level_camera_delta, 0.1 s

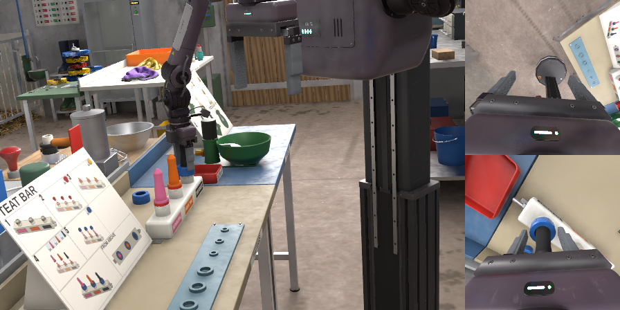R -194 530 1770, 0 100 0, 54 0 -84, 63. L 37 157 913, 0 100 0, -64 0 77, 110. Base. Camera 639, -3 28 96, 100 9 0

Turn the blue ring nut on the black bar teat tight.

R500500500500500500481 L500500500500500500500 B500500500
